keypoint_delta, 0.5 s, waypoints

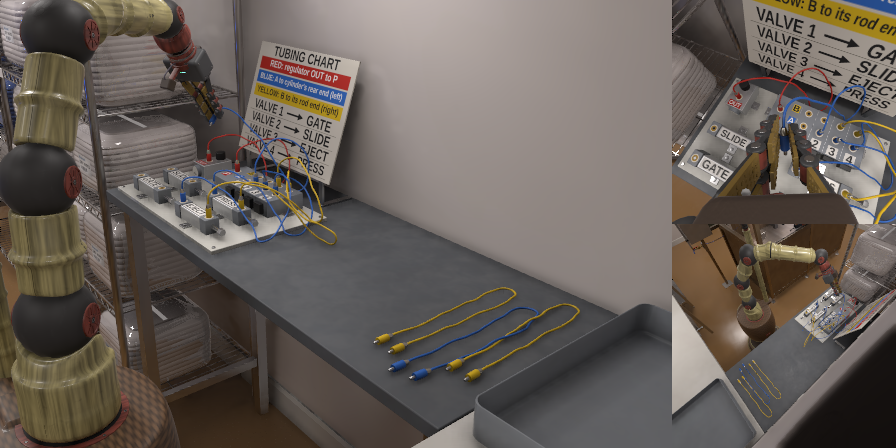R -291 396 1638, 24 82 51, 91 -1 -42, 11. Camera 635, 0 39 92, 100 0 0

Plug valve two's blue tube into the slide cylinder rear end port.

R373504598542469524529469522
